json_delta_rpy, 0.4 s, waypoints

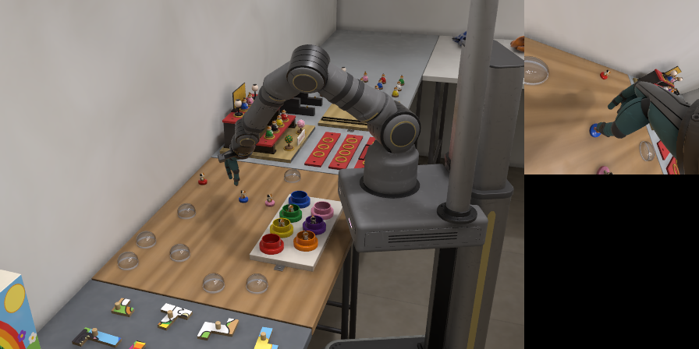R 460 -241 84, -1 0 -100, 36 -93 -1, 18, tips 12 18 104, 13 61 105, 5 37 62. Base. Camera 418 1363 936, -2 -89 -46, -100 4 -3

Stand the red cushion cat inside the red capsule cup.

{"arm": {"position": {"x": 87.6, "y": -122.3, "z": -10.2}, "rotation": {"roll": 0.3, "pitch": -0.3, "yaw": 26.7}, "thumb": {"thumb_x": 0.1, "thumb_y": -0.3, "thumb_z": 0.0}, "index": {"index_x": -0.1, "index_y": 0.0, "index_z": 0.0}, "middle": {"middle_x": -0.1, "middle_y": 0.0, "middle_z": -0.1}}, "base": {"forward": -0.3, "left": 0.0, "turn_left": 0.0}}
